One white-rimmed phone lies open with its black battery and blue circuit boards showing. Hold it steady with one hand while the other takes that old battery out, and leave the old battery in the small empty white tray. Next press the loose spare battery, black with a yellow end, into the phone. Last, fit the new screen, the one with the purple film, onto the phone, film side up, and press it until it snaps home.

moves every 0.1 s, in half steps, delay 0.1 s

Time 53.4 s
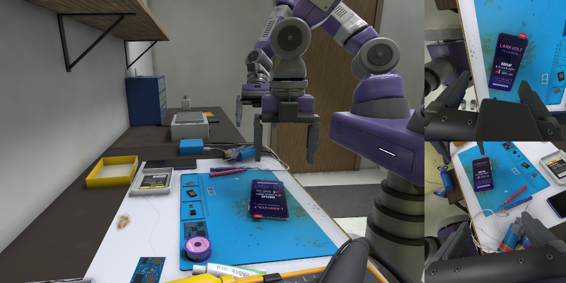C516 R531543436488574434402500519094e581441497 L537546378500600500401500517094e588434364

L513482499
hold
hold
hold
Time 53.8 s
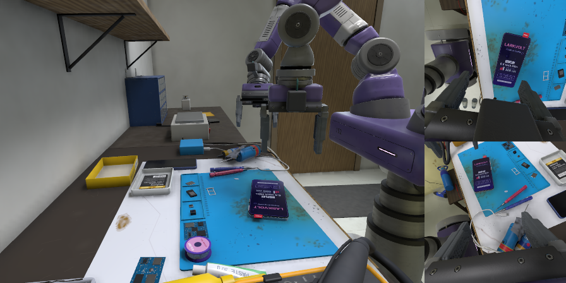C516 R531543436488574434402500519094e581441497 L538544378500600500401500517094e590433364

hold
hold
hold
hold
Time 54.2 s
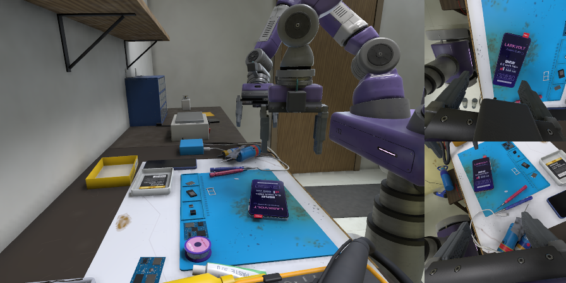C516 R531543436488574434402500519094e581441497 L538544378500600500401500517094e590433364

hold
hold
hold
hold
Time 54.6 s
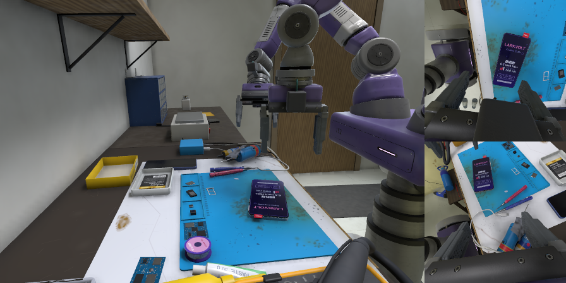C516 R531543436488574434402500519094e581441497 L538544378500600500401500517094e590433364

done
